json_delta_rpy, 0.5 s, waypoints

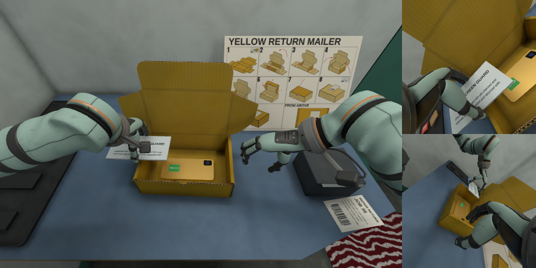R 427 -130 929, 4 13 -99, 34 93 14, 45, tips 12 11 104, 17 68 106, 4 68 105. L 491 155 911, 0 1 -100, -100 5 0, 71, tips 13 2 105, 18 -82 105, 3 -82 105. Base. Head 0 35. Camera 195 0 1285, 67 0 -74, 0 -100 0

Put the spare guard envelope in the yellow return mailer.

{"right": {"position": {"x": 0.0, "y": -0.8, "z": -0.1}, "rotation": {"roll": 0.1, "pitch": 0.0, "yaw": 0.0}, "grip": 0.55, "thumb": {"thumb_x": 0.1, "thumb_y": 0.9, "thumb_z": 0.1}, "index": {"index_x": 0.0, "index_y": 0.4, "index_z": -0.3}, "middle": {"middle_x": 0.0, "middle_y": -0.1, "middle_z": 0.0}}, "left": {"position": {"x": -1.0, "y": -109.9, "z": -12.6}, "rotation": {"roll": -0.4, "pitch": -0.4, "yaw": -0.5}, "grip": 0.70, "thumb": {"thumb_x": 0.9, "thumb_y": -15.4, "thumb_z": 0.8}, "index": {"index_x": -0.3, "index_y": 9.7, "index_z": 1.1}, "middle": {"middle_x": 0.0, "middle_y": 5.7, "middle_z": 0.1}}, "base": {"forward": 0.1, "left": 0.0, "turn_left": 0.0}}
